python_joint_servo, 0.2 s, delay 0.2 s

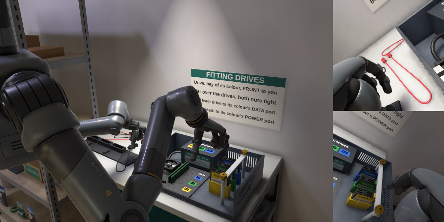R joints 12 36 -18 127 20 -90 37, 533 -218 220, 0 0 -100, 100 0 0, 96, tips 17 -13 122, 29 105 124, 6 107 124, -13 40 67. L joints 2 28 -34 115 -10 -85 67, 500 199 84, 0 0 -100, -89 -45 0, 10, tips 17 -27 108, 25 -62 109, 6 -44 75, -13 -40 67. Torso joints 712. Base. Camera 9 -790 636, 51 79 -34, 83 -55 -3
right.servo_j([0.209, 0.625, -0.320, 2.218, 0.347, -1.573, 0.638])
right.gripper.move(0.096)
right.move_thumb(0.017, -0.013, 0.122)
right.move_index(0.029, 0.105, 0.124)
right.move_middle(0.006, 0.107, 0.124)
right.move_ring(-0.013, 0.040, 0.067)
left.servo_j([0.041, 0.490, -0.596, 2.014, -0.168, -1.486, 1.175])
left.gripper.move(0.010)
left.move_thumb(0.017, -0.027, 0.108)
left.move_index(0.025, -0.062, 0.109)
left.move_middle(0.006, -0.044, 0.075)
left.move_ring(-0.013, -0.040, 0.067)
torso.move(0.712)
base.move(0.000, 0.000, 0.000)

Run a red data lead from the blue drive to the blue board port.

right.servo_j([0.208, 0.626, -0.320, 2.217, 0.347, -1.571, 0.638])
right.move_index(0.029, 0.107, 0.124)
left.servo_j([0.023, 0.504, -0.620, 1.954, -0.184, -1.410, 1.214])
left.gripper.move(0.007)
left.move_thumb(0.017, -0.029, 0.107)
left.move_index(0.025, -0.060, 0.109)
left.move_middle(0.006, -0.044, 0.074)
left.move_ring(-0.013, -0.040, 0.066)
